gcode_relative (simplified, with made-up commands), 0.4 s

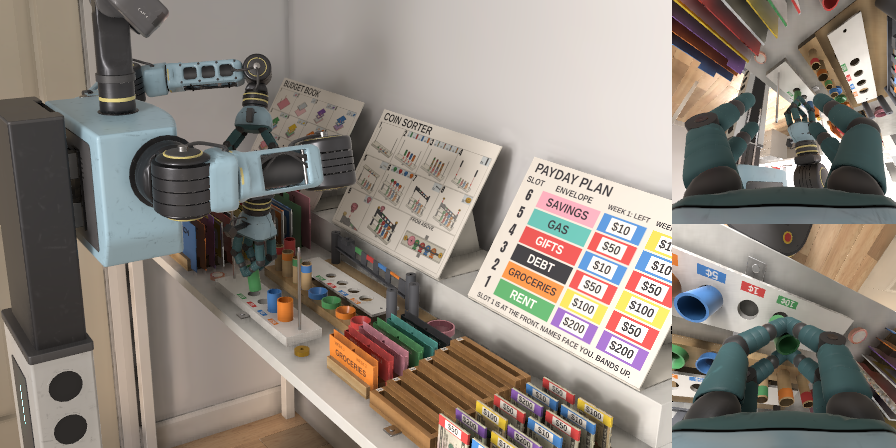R 350 111 78, -3 11 -99, -38 92 11, 0, tips 19 -1 128, 19 5 132, -19 6 131, -19 -1 129. L 438 290 250, -27 -33 -90, 77 -64 0, 59, tips 19 38 131, 19 -38 131, -19 -38 131, -19 38 131. Base. Camera -395 -1441 788, 49 80 -34, 85 -52 0

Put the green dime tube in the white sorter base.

T1 G91 G1 X0.7 Y-2.3 Z-7.5 A4.3 B2.1 C0.1 S0.0
T1 M100 (ring) 0.0 -0.9 1.0
T2 G91 G1 X0.0 Y0.0 Z0.0 A0.0 B0.0 C0.0 S59.4
